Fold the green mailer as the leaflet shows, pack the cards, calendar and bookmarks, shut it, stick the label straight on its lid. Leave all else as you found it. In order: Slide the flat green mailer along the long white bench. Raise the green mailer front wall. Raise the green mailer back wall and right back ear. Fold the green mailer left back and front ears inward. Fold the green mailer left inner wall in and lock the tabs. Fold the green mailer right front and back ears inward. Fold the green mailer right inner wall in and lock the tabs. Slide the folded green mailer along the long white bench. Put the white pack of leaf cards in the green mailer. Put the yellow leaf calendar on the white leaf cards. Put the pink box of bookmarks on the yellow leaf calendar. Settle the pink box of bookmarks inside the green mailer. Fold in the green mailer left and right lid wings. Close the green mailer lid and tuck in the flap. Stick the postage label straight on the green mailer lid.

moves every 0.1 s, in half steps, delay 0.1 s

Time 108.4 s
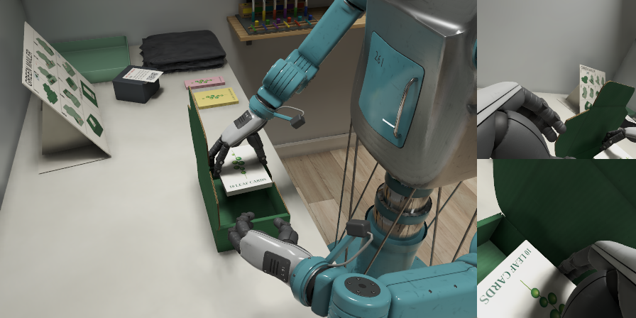C538 R498658436500600500404500472096t515488623i521602625m504602626e537635512 L508629369501538592600508495031t515476624i521431625m504430625e597626348

R501594489
R499582498
R498562501
R500542500t500518504i500488502m500494500
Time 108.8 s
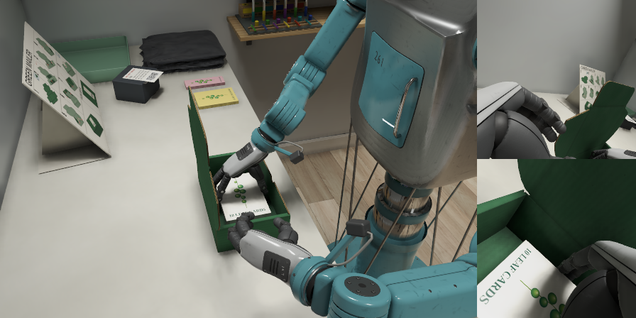C538 R498676433500600500403500475096t515488623i521602625m504602626e542638509 L508629369501538592600508495031t515476624i521431625m504430625e597626348

R501520502t500506502i500496501m500498500
Rt500499500i500501500m500501500
Ri500502500m500502500
Rt500499500i500501500m500502500
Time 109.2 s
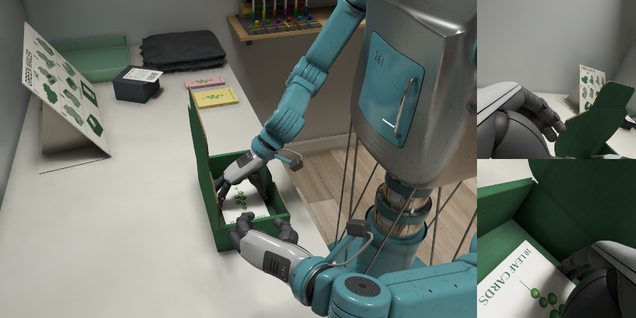C538 R498680433500600500403500475096t515485622i521604625m504604625e543639510 L508629369501538592600508495031t515476624i521431625m504430625e597626348

Rt500499500i500501500m500502500
Rt500497498i500504498m500505498
R500502500t500496497i500509495m500506497
Rt500498498i500506497m500505498
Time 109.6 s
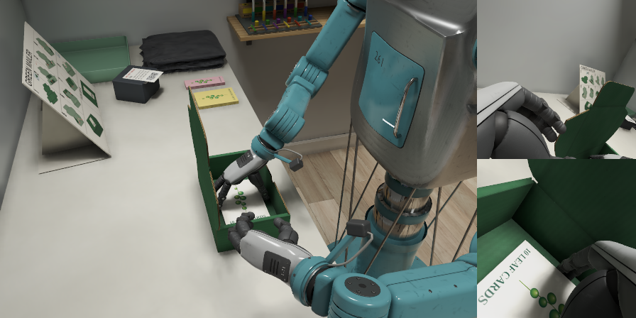C538 R498680433500600500403500475096t515483621i521607624m504607625e543639510 L508629369501538592600508495031t515476624i521431625m504430625e597626348

Ri500502499
Rt500501501
Rt500501501
hold
hold
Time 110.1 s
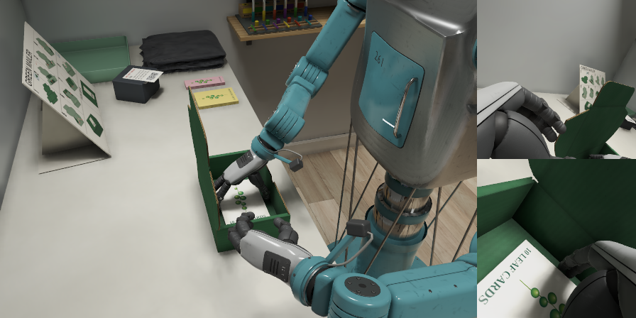C538 R498680433500600500403500475096t515482620i521611622m504611623e543639510 L508629369501538592600508495031t515476624i521431625m504430625e597626348

R500468500t500501500
R501432502
R501398507500502500500e472482494
R499386521502506499500e466480496
